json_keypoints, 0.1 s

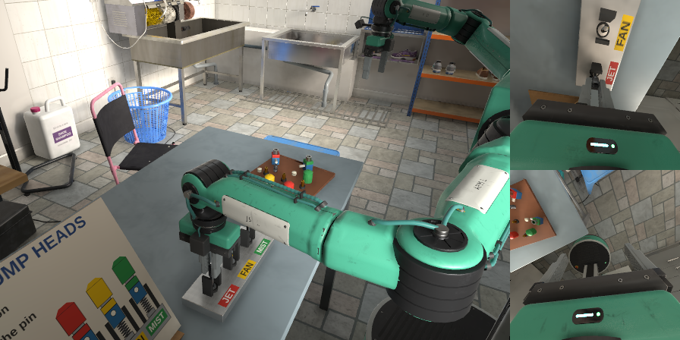R 549 -171 317, 0 0 -100, 0 -100 0, 110. L 447 685 87, 1 -1 -100, -96 -28 -1, 14. Camera 30 1045 642, 56 -66 -50, -75 -66 3
{"right": {"points": [549.1, -170.5, 437.2, 548.9, -105.7, 317.1, 548.8, -235.7, 317.3]}, "left": {"points": [446.0, 685.1, 207.2, 431.1, 679.9, 87.1, 463.5, 689.1, 87.4]}}

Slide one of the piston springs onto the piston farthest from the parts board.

{"right": {"points": [548.9, -170.7, 437.2, 548.8, -105.8, 317.2, 548.7, -235.8, 317.3]}, "left": {"points": [446.2, 685.0, 191.2, 433.3, 680.2, 71.0, 462.2, 688.5, 71.4]}}
